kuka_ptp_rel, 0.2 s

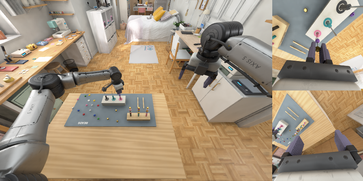R joints 112 5 -98 54 -69 98 -131, 624 -13 431, 0 0 -100, 0 -100 0, 94. L joints 88 59 -100 88 89 -78 2, 554 406 161, 0 0 -100, 47 88 0, 15. Torso joints 375. Base. Camera 227 41 702, 56 35 -75, 53 -85 0

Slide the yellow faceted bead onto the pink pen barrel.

R: PTP_REL {A1 0.00, A2 -0.12, A3 0.00, A4 -0.25, A5 -0.02, A6 0.02, A7 -0.12}
L: PTP_REL {A1 -1.78, A2 -0.57, A3 -0.09, A4 -1.04, A5 -0.69, A6 1.62, A7 -0.29}
L: GRIP(11.3)
